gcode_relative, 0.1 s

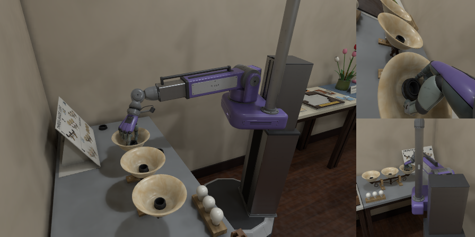R 649 269 143, 1 -1 -100, 35 94 -1, 36, tips 15 10 122, 15 85 123, 7 36 87, -8 31 78, -18 32 70. Base. Camera 447 1177 726, -2 -90 -44, -100 2 1

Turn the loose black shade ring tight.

G91 G1 X-0.3 Y-0.4 Z-0.1 A-0.1 B0.0 C8.7 S35.8
